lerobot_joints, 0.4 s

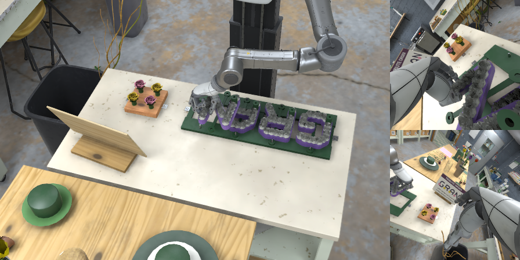R joints 13 111 25 130 -77 79 -129, 384 -301 468, 0 0 -100, 100 0 0, 104, tips 9 -10 133, 25 112 135, 7 113 135, -11 113 131. L joints 57 42 -66 108 69 -54 -17, 602 32 107, 15 5 -99, -5 100 4, 26, tips 15 -29 134, 26 -70 136, 6 -71 135, -11 -46 60. Torso joints 871. Base. Camera 1744 552 1460, -58 -29 -76, -39 92 -5
{"right_j1.pos": 13.1, "right_j2.pos": 110.7, "right_j3.pos": 25.0, "right_j4.pos": 130.3, "right_j5.pos": -77.4, "right_j6.pos": 78.6, "right_j7.pos": -128.9, "right_grip.pos": 100, "right_thumb_x.pos": 8.8, "right_thumb_y.pos": -10.0, "right_thumb_z.pos": 133.1, "right_index_x.pos": 24.9, "right_index_y.pos": 112.2, "right_index_z.pos": 134.9, "right_middle_x.pos": 6.5, "right_middle_y.pos": 112.7, "right_middle_z.pos": 135.3, "right_ring_x.pos": -11.4, "right_ring_y.pos": 113.1, "right_ring_z.pos": 131.4, "left_j1.pos": 56.8, "left_j2.pos": 42.4, "left_j3.pos": -65.9, "left_j4.pos": 108.4, "left_j5.pos": 69.5, "left_j6.pos": -54.0, "left_j7.pos": -16.8, "left_grip.pos": 25, "left_thumb_x.pos": 15.0, "left_thumb_y.pos": -28.7, "left_thumb_z.pos": 134.1, "left_index_x.pos": 26.2, "left_index_y.pos": -70.5, "left_index_z.pos": 135.5, "left_middle_x.pos": 6.2, "left_middle_y.pos": -70.9, "left_middle_z.pos": 135.1, "left_ring_x.pos": -10.9, "left_ring_y.pos": -46.2, "left_ring_z.pos": 60.2, "t1.pos": 870.8, "forward.pos": 0.0, "left.pos": 0.0, "turn_left.pos": 0.0}

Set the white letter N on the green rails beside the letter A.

{"right_j1.pos": 13.0, "right_j2.pos": 111.0, "right_j3.pos": 24.9, "right_j4.pos": 130.3, "right_j5.pos": -77.3, "right_j6.pos": 78.3, "right_j7.pos": -128.8, "right_grip.pos": 100, "right_thumb_x.pos": 8.8, "right_thumb_y.pos": -9.9, "right_thumb_z.pos": 133.1, "right_index_x.pos": 24.9, "right_index_y.pos": 112.2, "right_index_z.pos": 134.9, "right_middle_x.pos": 6.5, "right_middle_y.pos": 112.7, "right_middle_z.pos": 135.4, "right_ring_x.pos": -11.4, "right_ring_y.pos": 113.0, "right_ring_z.pos": 131.4, "left_j1.pos": 54.5, "left_j2.pos": 34.2, "left_j3.pos": -69.2, "left_j4.pos": 110.0, "left_j5.pos": 56.6, "left_j6.pos": -56.2, "left_j7.pos": -3.6, "left_grip.pos": 10, "left_thumb_x.pos": 16.0, "left_thumb_y.pos": -54.7, "left_thumb_z.pos": 126.1, "left_index_x.pos": 24.2, "left_index_y.pos": -57.0, "left_index_z.pos": 131.5, "left_middle_x.pos": 6.2, "left_middle_y.pos": -59.8, "left_middle_z.pos": 131.1, "left_ring_x.pos": -10.9, "left_ring_y.pos": -45.7, "left_ring_z.pos": 60.4, "t1.pos": 870.9, "forward.pos": 0.1, "left.pos": -0.1, "turn_left.pos": 0.0}
